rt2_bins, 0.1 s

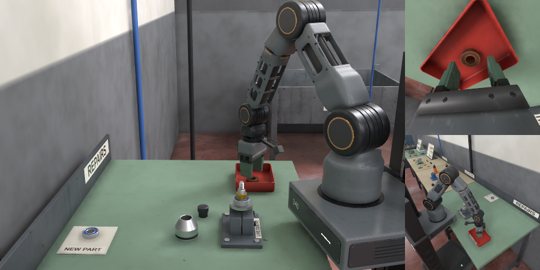R 201 -356 46, 1 -1 -100, 73 69 0, 57. Base. Camera 612 921 603, -18 -93 -31, -98 20 -1

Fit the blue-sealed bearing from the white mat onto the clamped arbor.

0 144 135 136 127 127 134 101 128 128 128
